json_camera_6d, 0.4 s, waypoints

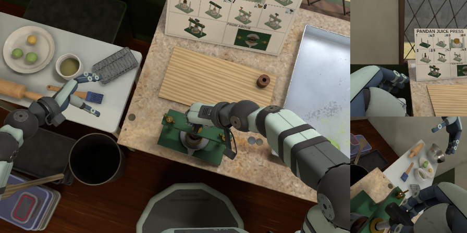R 63 19 887, 2 23 97, -94 -32 10, 14, tips 13 25 104, 21 52 106, 5 51 105, -8 37 47. L -206 -56 855, 77 13 62, 2 97 -23, 81, tips 13 10 103, 18 -89 104, 3 -89 105, -11 -90 102. Base. Camera 1093, 0 -22 -98
{"right": {"position": [0.063, 0.019, 0.887], "rotation": [-0.338, 0.918, -0.206, -0.941, -0.324, 0.099], "gripper": 0.014, "thumb": [0.013, 0.025, 0.104], "index": [0.021, 0.052, 0.106], "middle": [0.005, 0.051, 0.105], "ring": [-0.008, 0.037, 0.047]}, "left": {"position": [-0.206, -0.056, 0.855], "rotation": [0.637, -0.188, -0.747, 0.020, 0.973, -0.228], "gripper": 0.081, "thumb": [0.013, 0.010, 0.103], "index": [0.018, -0.089, 0.104], "middle": [0.003, -0.089, 0.105], "ring": [-0.011, -0.090, 0.102]}, "base": [0.000, 0.000, 0.000]}

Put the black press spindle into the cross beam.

{"right": {"position": [0.063, 0.021, 0.896], "rotation": [-0.338, 0.919, -0.205, -0.941, -0.322, 0.106], "gripper": 0.000, "thumb": [0.016, 0.047, 0.096], "index": [0.018, 0.037, 0.100], "middle": [0.004, 0.041, 0.101], "ring": [-0.008, 0.037, 0.047]}, "left": {"position": [-0.206, -0.055, 0.855], "rotation": [0.637, -0.188, -0.747, 0.020, 0.973, -0.228], "gripper": 0.081, "thumb": [0.013, 0.010, 0.103], "index": [0.018, -0.089, 0.104], "middle": [0.003, -0.089, 0.105], "ring": [-0.011, -0.090, 0.102]}, "base": [0.000, 0.000, 0.000]}
